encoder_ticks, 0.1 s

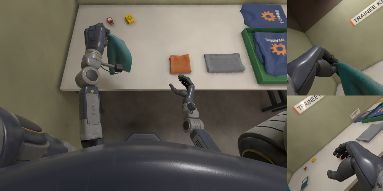R joints -25 -29 9 86 31 27 56, 413 -166 210, 74 62 -26, 66 -75 9, 50, tips 16 15 124, 21 79 125, 4 80 125, -13 81 122, -27 82 109. L joints 61 -13 -57 108 -142 15 134, 550 157 392, 80 -7 -60, -60 3 -80, 0, tips 14 -41 125, 24 -53 127, 5 -53 126, -13 -47 121, -28 -49 110. Torso joints 820. Base. Head 0 69. Camera 88 0 855, 36 0 -93, 0 -100 0
1764,1713,2154,3022,2399,2353,2680,50,16,15,124,21,79,125,4,80,125,-13,81,122,-27,82,109,2742,1905,1404,3276,427,2224,3573,0,14,-41,125,24,-53,127,5,-53,126,-13,-47,121,-28,-49,110,820,0,0,2048,2047,2830

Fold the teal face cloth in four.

1765,1713,2154,3022,2399,2353,2680,50,15,14,124,21,80,125,4,80,125,-13,81,122,-27,83,109,2734,1962,1366,3262,457,2229,3591,0,19,-73,110,19,-34,118,5,-43,121,-13,-47,121,-28,-49,109,820,0,0,2048,2047,2830
